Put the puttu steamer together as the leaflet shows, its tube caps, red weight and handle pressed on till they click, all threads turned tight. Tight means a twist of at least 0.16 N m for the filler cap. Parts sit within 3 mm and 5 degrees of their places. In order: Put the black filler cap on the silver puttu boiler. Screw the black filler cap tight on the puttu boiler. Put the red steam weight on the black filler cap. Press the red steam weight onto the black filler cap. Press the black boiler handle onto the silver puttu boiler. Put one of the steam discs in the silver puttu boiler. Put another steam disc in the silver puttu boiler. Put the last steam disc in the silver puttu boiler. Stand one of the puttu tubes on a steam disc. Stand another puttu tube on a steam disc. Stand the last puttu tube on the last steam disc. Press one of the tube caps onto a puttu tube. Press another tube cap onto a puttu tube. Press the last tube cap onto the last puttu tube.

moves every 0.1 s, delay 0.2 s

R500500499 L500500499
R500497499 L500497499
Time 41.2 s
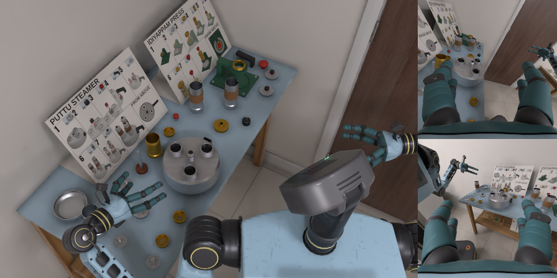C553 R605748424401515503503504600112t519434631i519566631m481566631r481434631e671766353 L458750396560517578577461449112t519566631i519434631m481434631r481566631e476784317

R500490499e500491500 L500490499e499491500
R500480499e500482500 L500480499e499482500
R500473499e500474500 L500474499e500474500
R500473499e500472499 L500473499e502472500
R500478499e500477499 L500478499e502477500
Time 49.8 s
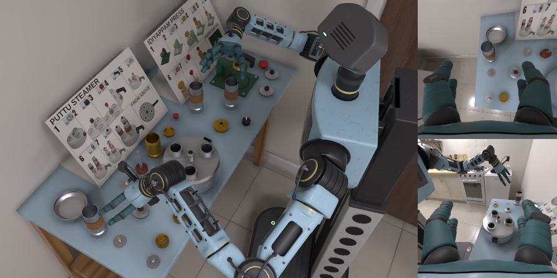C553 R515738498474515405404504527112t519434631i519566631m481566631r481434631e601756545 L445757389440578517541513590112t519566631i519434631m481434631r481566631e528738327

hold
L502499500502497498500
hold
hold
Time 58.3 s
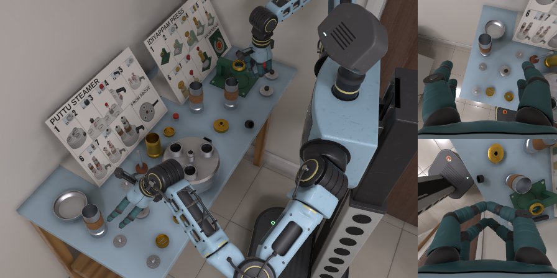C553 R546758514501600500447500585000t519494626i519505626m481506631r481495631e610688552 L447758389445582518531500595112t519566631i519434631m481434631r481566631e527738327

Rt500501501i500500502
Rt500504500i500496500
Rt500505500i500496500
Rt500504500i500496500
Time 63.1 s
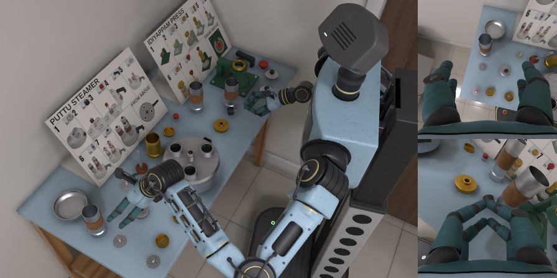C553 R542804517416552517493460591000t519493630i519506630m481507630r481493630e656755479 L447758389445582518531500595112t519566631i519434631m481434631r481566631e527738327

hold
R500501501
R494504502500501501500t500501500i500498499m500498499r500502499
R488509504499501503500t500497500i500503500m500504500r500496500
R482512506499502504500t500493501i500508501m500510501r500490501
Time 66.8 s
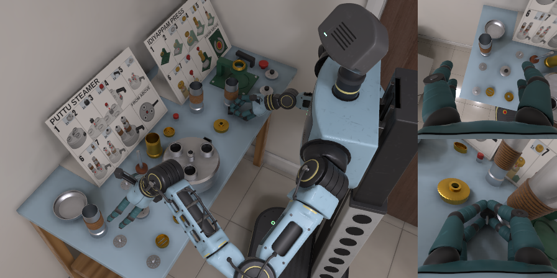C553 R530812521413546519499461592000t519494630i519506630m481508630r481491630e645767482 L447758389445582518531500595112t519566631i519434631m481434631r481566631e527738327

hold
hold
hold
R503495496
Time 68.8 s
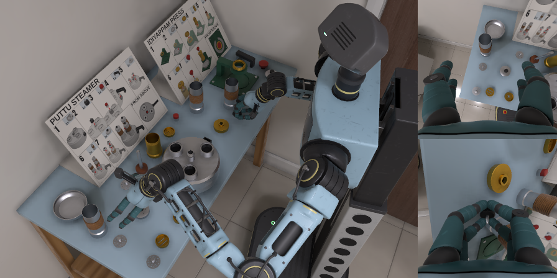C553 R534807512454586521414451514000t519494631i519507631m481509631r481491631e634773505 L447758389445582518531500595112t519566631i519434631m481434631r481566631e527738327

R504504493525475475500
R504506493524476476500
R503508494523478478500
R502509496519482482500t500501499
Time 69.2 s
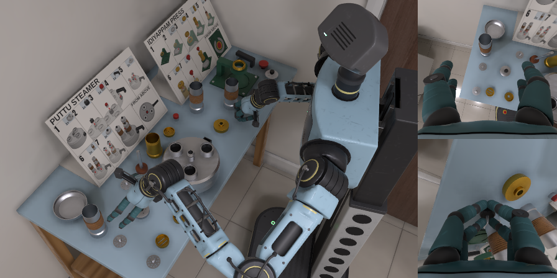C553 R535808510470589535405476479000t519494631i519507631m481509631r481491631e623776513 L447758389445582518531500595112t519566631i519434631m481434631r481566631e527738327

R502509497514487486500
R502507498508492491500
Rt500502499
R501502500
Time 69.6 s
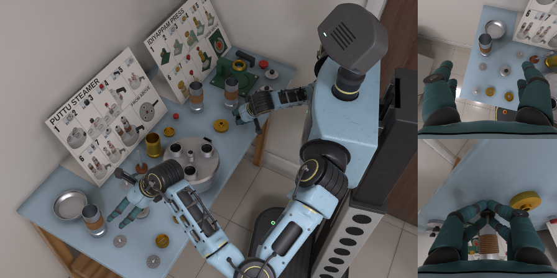C553 R536811509479586547408498461000t519493630i519506630m481509631r481491631e616777515 L447758389445582518531500595112t519566631i519434631m481434631r481566631e527738327

hold
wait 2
R501502500
R501504500
R501505500
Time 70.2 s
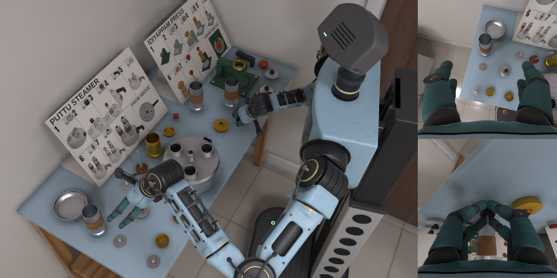C553 R536812509480586547408500460000t519493630i519506630m481509631r481491631e615777516 L447758389445582518531500595112t519566631i519434631m481434631r481566631e527738327

R501505500
hold
hold
Rt500498500i500501499m500499499r500501499
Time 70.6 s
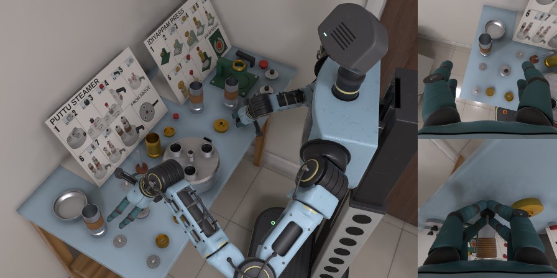C553 R536813508480586547408500460000t519493630i519506630m481509631r481491631e616777515 L447758389445582518531500595112t519566631i519434631m481434631r481566631e527738327

Rt500492501i500508500m500506500r500494500
Rt500488501i500513501m500510500r500490500
Rt500489500i500512501m500510500r500490500
Rt500493500
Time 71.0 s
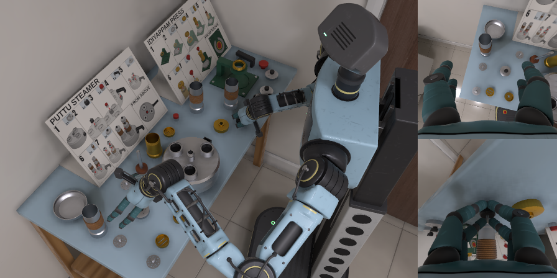C553 R536813508480586547408500460005t519489631i519510630m481512631r481489631e616777515 L447758389445582518531500595112t519566631i519434631m481434631r481566631e527738327

hold
hold
hold
hold
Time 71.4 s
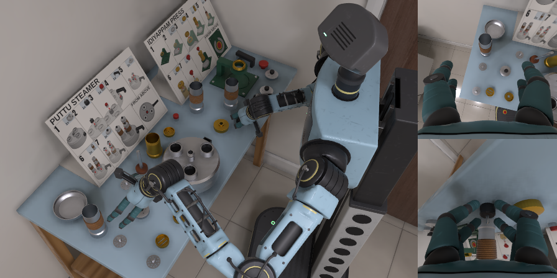C553 R536813508480586547408500460024t519480631i519520631m481520631r481480631e616777515 L447758389445582518531500595112t519566631i519434631m481434631r481566631e527738327

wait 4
R500497501498500500500t500489500i500511500m500511500r500489500
R500494503495501499500
R499493506490503497500
R498494509486505495500m500504500
R496496511483506494500
R496498512481507493500
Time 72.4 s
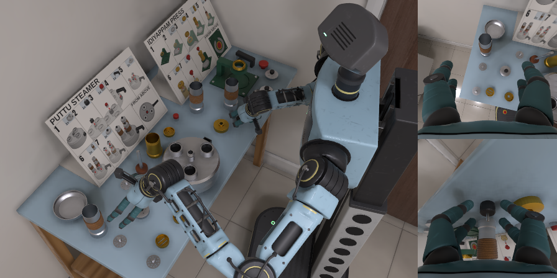C553 R536812510483590540407499462045t519469631i519530631m481531631r481470631e615778515 L447758389445582518531500595112t519566631i519434631m481434631r481566631e527738327

R496499513480507493500
R496500513479507493500
R496499513479507494500
R496499512481507494500
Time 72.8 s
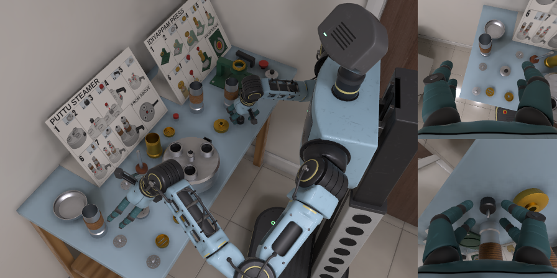C553 R535812513492597521405499470046t519469631i519531631m481531631r481469631e612779514 L447758389445582518531500595112t519566631i519434631m481434631r481566631e527738327

R497500510484506495500
R498500509488504496500
hold
R500499503
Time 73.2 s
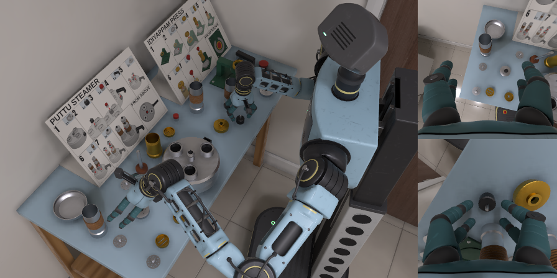C553 R533812516499600503403499476046t519469631i519531631m481531631r481469631e607780513 L447758389445582518531500595112t519566631i519434631m481434631r481566631e527738327

hold
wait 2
R500504500
R500508500t500505500i500495500m500495500r500505500
R500512500
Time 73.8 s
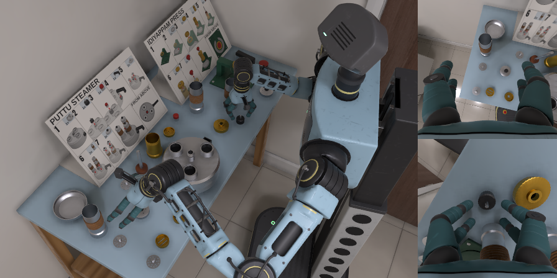C553 R533812517500600500403500477046t519469631i519531631m481531631r481469631e606780513 L447758389445582518531500595112t519566631i519434631m481434631r481566631e527738327

R501512500t500505500i500495500
R501509500t500505500i500495500m500495500r500505500
Rt500505500i500495500m500496500r500505500
Rt500505500i500495500m500496500r500505500
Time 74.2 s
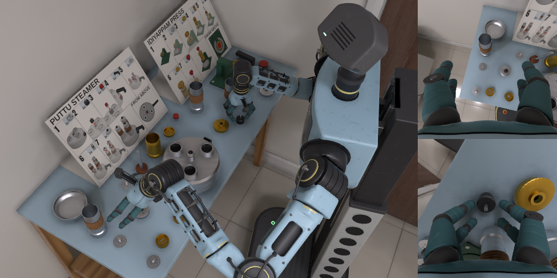C553 R533815517500600500403500477036t519474631i519526631m481526631r481473631e607780513 L447758389445582518531500595112t519566631i519434631m481434631r481566631e527738327

Rt500505500i500495500m500496500r500505500
Rt499500500i500499500m500496500r500504500
Rm500496500r500505500
Rt500499499m500496500r500504500
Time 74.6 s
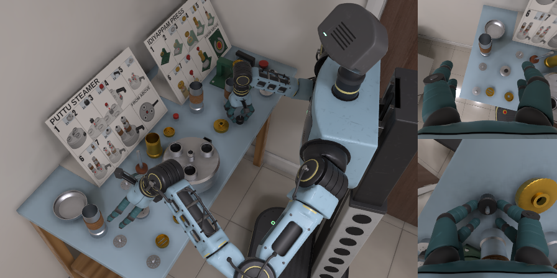C553 R533816516500600500403500477029t519478631i519523632m481521631r481480631e607780512 L447758389445582518531500595112t519566631i519434631m481434631r481566631e527738327

Rm500496500r500504500
Rt501500500m500496500r500504500
Rm500496500r500504500
Rm500496500r500504500
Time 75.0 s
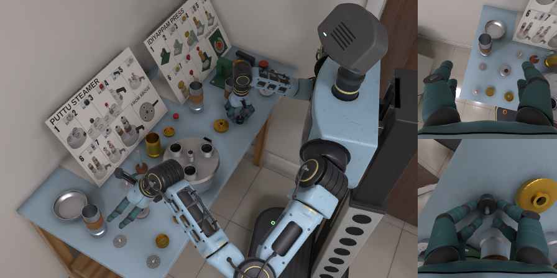C553 R533816516500600500403500477030t519477631i519523631m481517631r481484631e607780512 L447758389445582518531500595112t519566631i519434631m481434631r481566631e527738327

Rm500496500r500504500
Rm500501500r500504500
Rr500504500
Rr500504500
Rr500504500
Rr500504500
Rt500511496i500483494m500485494r500514493
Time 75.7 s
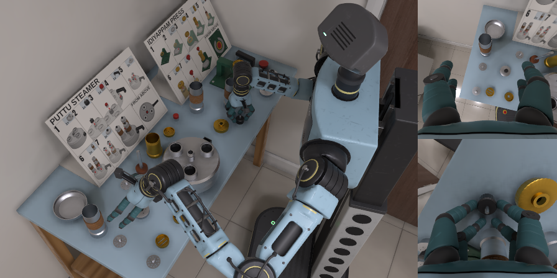C553 R533816516500600500403500477030t519477631i519523631m481515631r481492631e607780512 L447758389445582518531500595112t519566631i519434631m481434631r481566631e527738327

R501499500t500522491i500468485m500470484r500527482
R500492500500501500500t500529486i500458474m500462474r500534472
R499483498m500467476r500530475
R494470492499503500500i500458474m500467476r500530475e484497512
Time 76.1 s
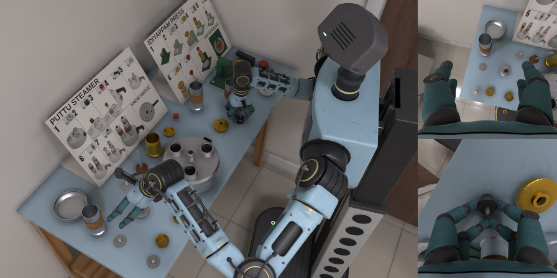C553 R533816516500600500403500477025t519480630i519521631m481509629r481499628e607780512 L447758389445582518531500595112t519566631i519434631m481434631r481566631e527738327

R489460485499505500500t500526488e477484538
R483454476499508500500e466471558
R480452470500510500500e455461563
R477454464499512499500e445459552
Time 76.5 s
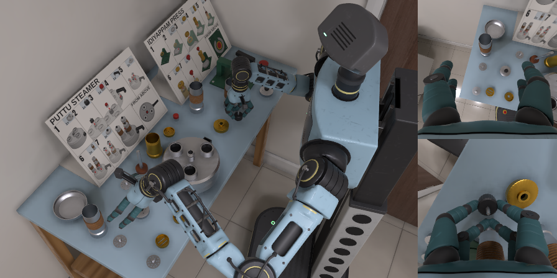C553 R529805512499600500402499481024t519480629i519521631m481508629r481499628e601777521 L447758389445582518531500595112t519566631i519434631m481434631r481566631e527738327

R474457460499513499500e438459536
R471461456499514499500e435462519
R468464453499514499500e434466505
R466468451499515500500e435469492
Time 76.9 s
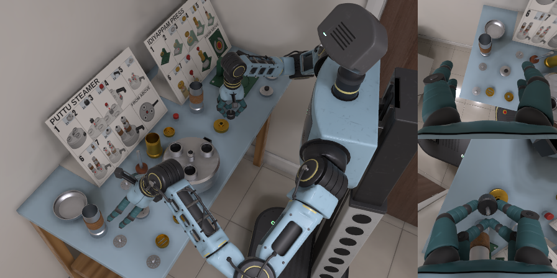C553 R521791501499600501400500494024t519480629i519521631m481508629r481499628e583765534 L447758389445582518531500595112t519566631i519434631m481434631r481566631e527738327

R464471448499515500500e438472483
R463475447499514500500e440470477
R462479445499514500500e443466474
R462484444499513501500e447462472
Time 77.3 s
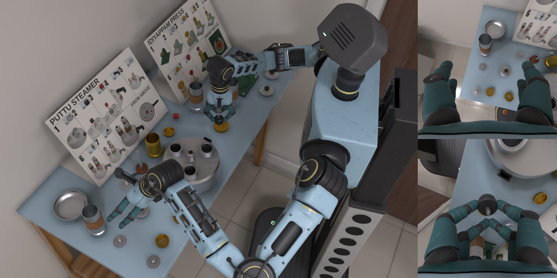C553 R510782485501600501400501510024t519480629i519521631m481508629r481499628e564756531 L447758389445582518531500595112t519566631i519434631m481434631r481566631e527738327

R462488444499513501500e451460469
R463494446499511501500e457460467
R465500451499510501500e465469463
R472507462499507502500e476482467
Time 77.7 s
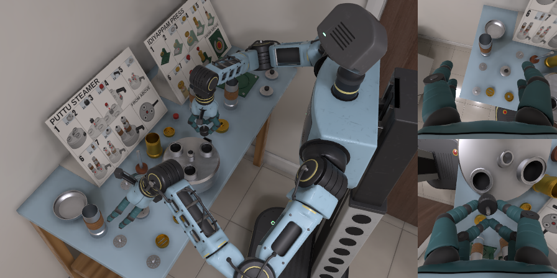C553 R497779468501600501403501523024t519480629i519521631m481508629r481499628e547744521 L447758389445582518531500595112t519566631i519434631m481434631r481566631e527738327

R481511473e487493476
R490510485499502502500
hold
hold
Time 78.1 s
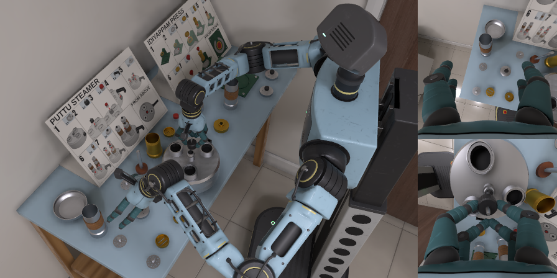C553 R490781458501600501404501529024t519480629i519521631m481508629r481499628e541739513 L447758389445582518531500595112t519566631i519434631m481434631r481566631e527738327

hold
hold
R501500500
hold
R501502500
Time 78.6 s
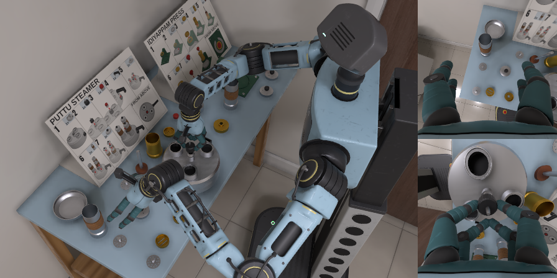C553 R489782457500600500404500529024t519480629i519521631m481508629r481499628e541740512 L447758389445582518531500595112t519566631i519434631m481434631r481566631e527738327

R501504500
R500506500
R500507501
R501508501
R501508501t499525489i501458473
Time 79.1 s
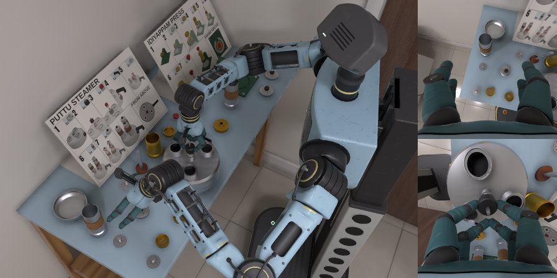C553 R489784457500600500404500529024t519480629i519521631m481508629r481499628e541740512 L447758389445582518531500595112t519566631i519434631m481434631r481566631e527738327

R501508501
R501507500
R501507500
R501507500
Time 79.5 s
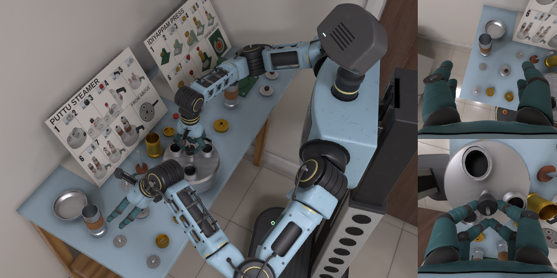C553 R489786457500600500404500529024t518480629i519520631m481508629r481499628e542741512 L447758389445582518531500595112t519566631i519434631m481434631r481566631e527738327

R501506501
R501504501
hold
hold
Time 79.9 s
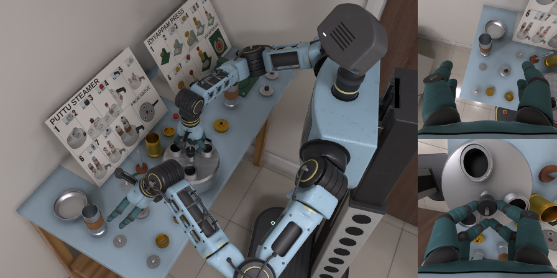C553 R489788457500600500404500529024t518479630i519520630m481508629r481499628e542742512 L447758389445582518531500595112t519566631i519434631m481434631r481566631e527738327

R502502500500509500500
R504502499500518500500
R506502498500532500500
R507501496500544499500
R508501494500558499500
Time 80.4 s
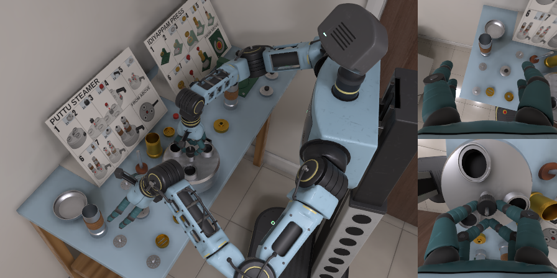C553 R489788457499600500408499539024t518479630i519519630m481508629r481499628e542743512 L447758389445582518531500595112t519566631i519434631m481434631r481566631e527738327

R508502491500568499500e504514490
R508502489500574500500e504514487
R506502488500576500500e503514484
R503502487500572500500
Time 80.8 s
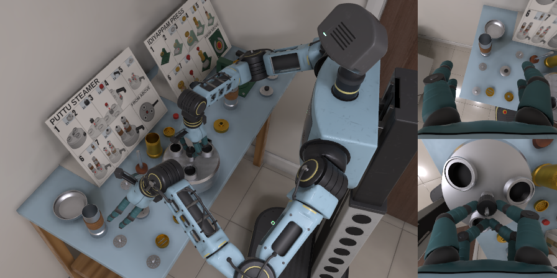C553 R491788455500600500446500584024t518480630i519520630m481508629r481499628e544747509 L447758389445582518531500595112t519566631i519434631m481434631r481566631e527738327

R501502488499565500500
R500501490499553500500
R500501492499540500500
R500501494500525499500
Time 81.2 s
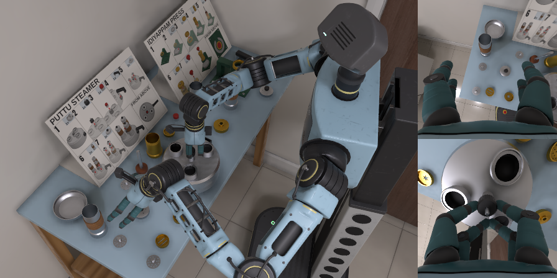C553 R492788452499600500518500598024t518480630i519520630m481508629r481499628e545751504 L447758389445582518531500595112t519566631i519434631m481434631r481566631e527738327

hold
hold
R501501497499502500500
hold
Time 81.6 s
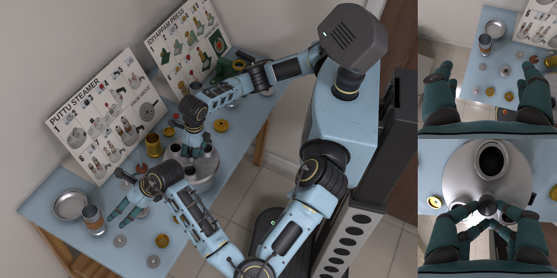C553 R492788451500600501544499590024t518480630i519520630m481508629r481499628e545752502 L447758389445582518531500595112t519566631i519434631m481434631r481566631e527738327

hold
R501499500500500500500
Ri499459474
Ri499459474
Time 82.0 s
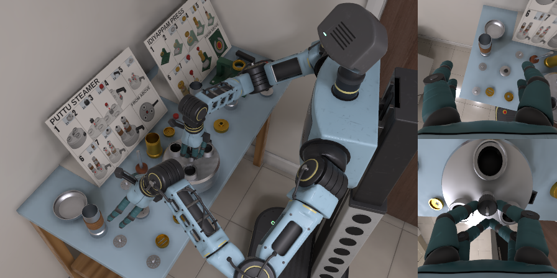C553 R492788451500600500546500589024t518480630i519520630m481508629r481499628e545753502 L447758389445582518531500595112t519566631i519434631m481434631r481566631e527738327

Rt501526489i499459474
R501499501i499459474
Ri498459474
Rm500468476r500529475
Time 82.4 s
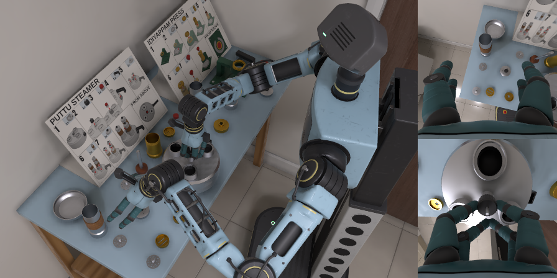C553 R492788451500600501546499589024t519480630i519520630m481508629r481499628e545752502 L447758389445582518531500595112t519566631i519434631m481434631r481566631e527738327

Rt500526488m500469476
Rr500528475
Rm500470476r500527475
Rm500471476r500526475
Rm500472477
Rm500473478r500525477
R501500500t500515495i500475489m500486490r500513489
R501501499500499500500t500501500i500497499m500504500r500496500
R501502498t500498500i500502500m500509501r500491501
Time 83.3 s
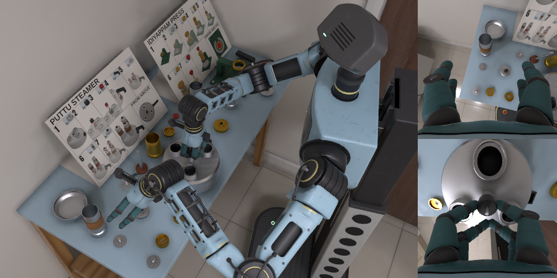C553 R492788451500600501546499589024t519479630i519520630m481508626r481498626e545753502 L447758389445582518531500595112t519566631i519434631m481434631r481566631e527738327

R501502498499498500500t500496500i500503500m500511502r500490502
R501502499499494500500t500491500i500507500m500517503r500482503
R502501501499485500500t500492501i500508500m500515503r500479504
R503500504500473500500t500497500i500508500m500512502r500482503
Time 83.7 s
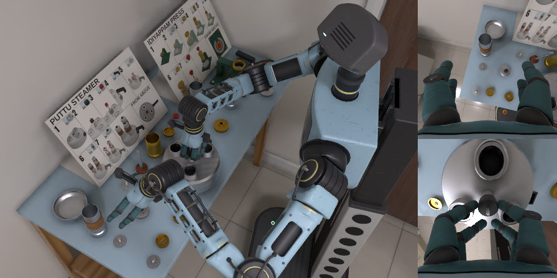C553 R492789451500600500544500590034t519475630i519525631m481518628r481487627e545753502 L447758389445582518531500595112t519566631i519434631m481434631r481566631e527738327

R503499508500458500500t500500501i500502500m500507501r500489502
R502499511500445500500i500499500m500503501r500495501
R501499512500433500500
R498499513500425500500e495483518
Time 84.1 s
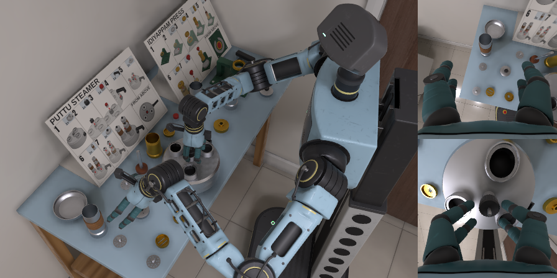C553 R492789452500600500507500600043t519471631i519531631m481530630r481471630e545751505 L447758389445582518531500595112t519566631i519434631m481434631r481566631e527738327

R496499512500421500500e494481516
R493499511500419500500r500500501e494480514
R492499509500419500500m500499500e493481509
R490499507499418500500r500501500e493482505
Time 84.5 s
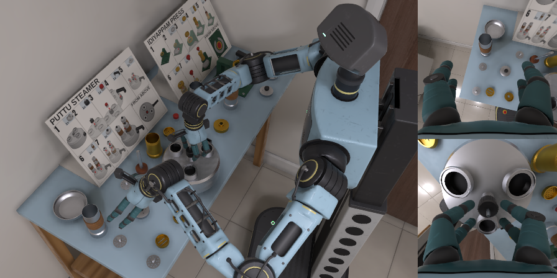C553 R491789456500600501432499574042t519471631i519529631m481530631r481470631e543746510 L447758389445582518531500595112t519566631i519434631m481434631r481566631e527738327

R488499505500418500500m500498501e493482502
R488499502500418500500
R488499499500418500500m500499500r500501500
R489499496500418500500
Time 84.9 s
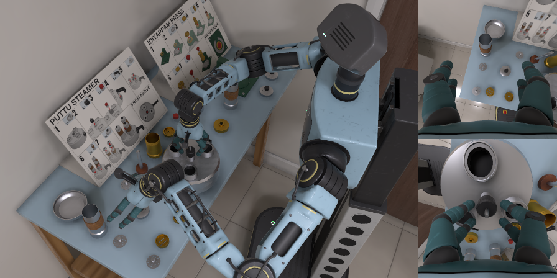C553 R487789457500600500400500495042t519472631i519529631m481529631r481471631e541740512 L447758389445582518531500595112t519566631i519434631m481434631r481566631e527738327

R490499494500418500500
R492499491500418500500
R495499490500418500500
R498499488500418500500e493488489
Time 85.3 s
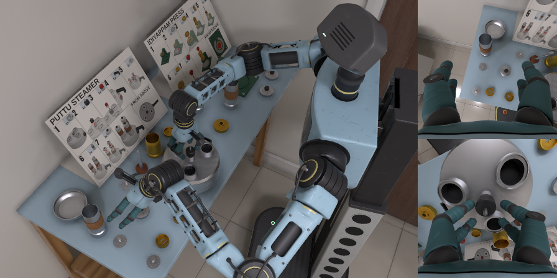C553 R484789456500600500440500420042t519472631i519529631m481528631r481471631e539736509 L447758389445582518531500595112t519566631i519434631m481434631r481566631e527738327

R500499488500419501500e494488491
R503499488500419500500
R505499488500418500500
R508500490500418500500
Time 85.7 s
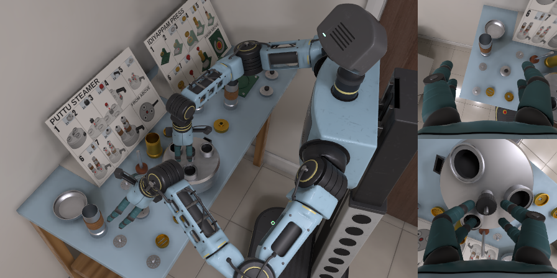C553 R483789452500600500523500403042t519472631i519529631m481528631r481472631e537733506 L447758389445582518531500595112t519566631i519434631m481434631r481566631e527738327

R510499491500418500500
R513499493500418500500
R514499496500418500500e499493505
R514500499500421500500t500505500i500496500m500495500r500505500e500494507
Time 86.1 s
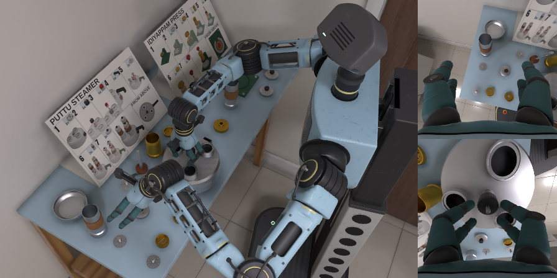C553 R485789448500600500590500456042t519472631i519529631m481528631r481472631e536732505 L447758389445582518531500595112t519566631i519434631m481434631r481566631e527738327

R513500502500426500500e500493508
R511499504500435500500t500505500i500496500r500505500
R509499504500447500500t500506500i500496500m500495500r500505500
R507499503500462500500t500505500i500496500m500495500r500505500
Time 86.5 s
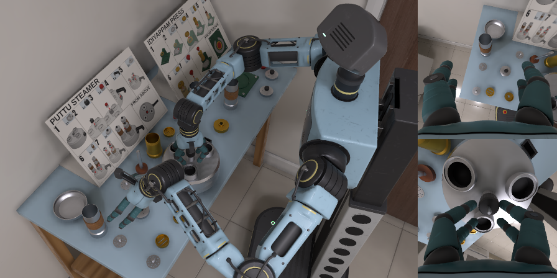C553 R489789448500600501594500535034t519476631i519526631m481524631r481476631e537730508 L447758389445582518531500595112t519566631i519434631m481434631r481566631e527738327

R505500502500477500500t500506500i500501500r500505500
Rt500506500i500501500m500495500r500505500
R502500501t500500499m500496500r500505500
Rm500496500r500505500
